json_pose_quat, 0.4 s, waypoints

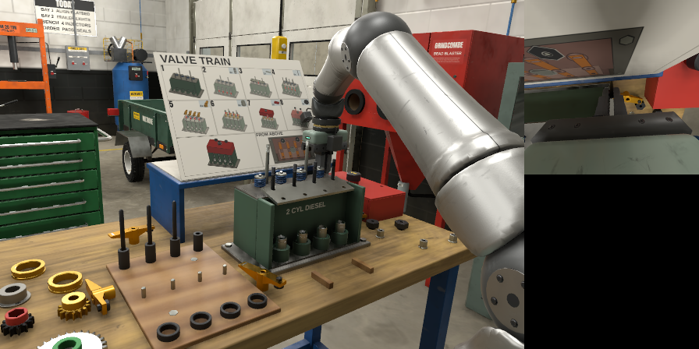R 645 -295 109, 0 0 -100, 0 -100 0, 7. Base. Camera -55 367 366, 80 -54 -26, -55 -83 4
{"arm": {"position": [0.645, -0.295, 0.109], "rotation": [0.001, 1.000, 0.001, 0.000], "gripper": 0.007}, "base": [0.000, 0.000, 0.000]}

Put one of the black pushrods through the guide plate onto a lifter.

{"arm": {"position": [0.626, -0.334, 0.110], "rotation": [0.002, 1.000, 0.000, 0.000], "gripper": 0.000}}
